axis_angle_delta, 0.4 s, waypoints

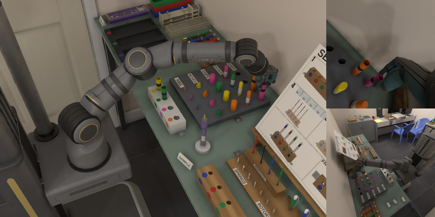R 670 -81 61, 0 0 -100, 100 1 0, 6, tips 13 25 105, 13 51 106, 5 37 57. Base. Camera 57 -767 872, 24 65 -72, 92 -38 -4

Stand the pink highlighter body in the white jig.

rotation: -0.51 -0.86 -0.01 0.1; gripper: 0.0; thumb: 0.1 0.7 -0.1; index: 0.1 -0.7 -0.2; middle: 0.0 0.0 0.0
base: 0.0 0.0 0.0
